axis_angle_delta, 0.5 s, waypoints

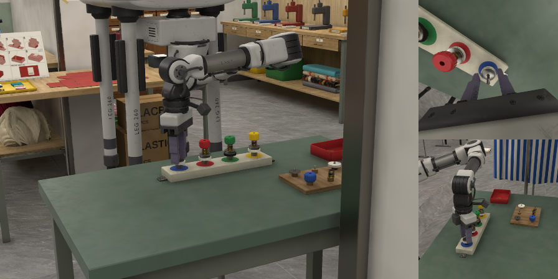R 594 -223 57, 1 0 -100, 68 -74 0, 39. Base. Camera 1895 -846 500, -84 46 -27, 49 87 -3

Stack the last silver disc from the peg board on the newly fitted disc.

position: 1.2 1.5 5.1
base: 0.0 0.0 0.0
